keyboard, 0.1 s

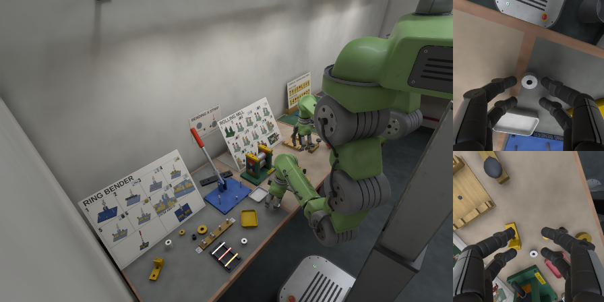R 357 731 1038, 0 100 0, 27 0 -96, 39, tips 18 -27 146, 18 27 146, -18 28 147, -18 -27 146. L 161 822 724, -14 99 8, -50 0 -87, 35, tips 18 26 146, 18 -25 146, -18 -26 146, -18 26 146. Base. Camera 841, -4 58 82, 100 7 0

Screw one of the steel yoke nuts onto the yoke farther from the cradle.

R> x1 L> x2 thumb 0 -2 0 index 0 2 0 middle 0 2 0 ring 0 -2 0
